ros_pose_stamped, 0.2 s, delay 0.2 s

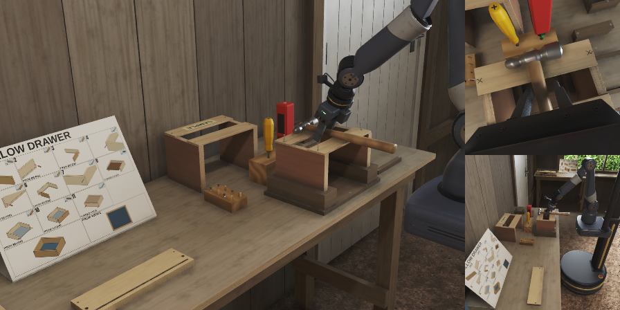R 485 43 172, 45 -9 -89, 0 -99 10, 42. Base. Camera -401 1343 714, 65 -67 -36, -73 -68 -3
pose: {position: {x: 0.4847, y: 0.0430, z: 0.1716}, orientation: {x: 0.972, y: 0.012, z: 0.228, w: 0.051}}
gripper: {position: 0.0425}
base: {forward: 0.0000, left: 0.0000, turn_left: 0.000}

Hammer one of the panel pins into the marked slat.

pose: {position: {x: 0.4902, y: 0.0438, z: 0.1838}, orientation: {x: 0.994, y: 0.006, z: 0.097, w: 0.058}}
base: {forward: 0.0000, left: 0.0001, turn_left: 0.000}
